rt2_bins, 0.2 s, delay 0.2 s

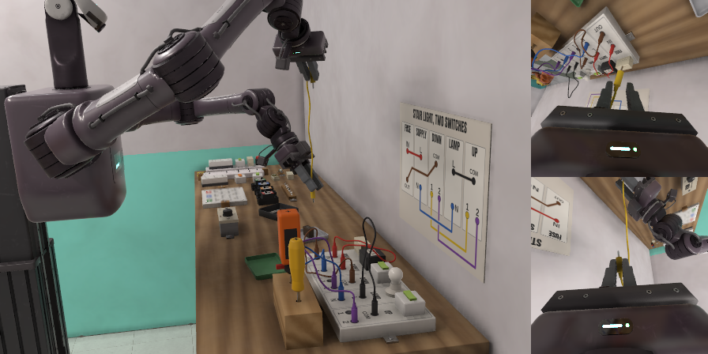R 598 27 483, 37 65 -67, -87 50 0, 10. L 611 87 196, 44 -50 -75, 63 76 -14, 24. Base. Camera 337 -1224 546, 11 97 -23, 99 -12 -5

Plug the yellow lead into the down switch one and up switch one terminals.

0 128 128 128 128 128 128 254 128 128 127 128 128 128 198 128 128 128
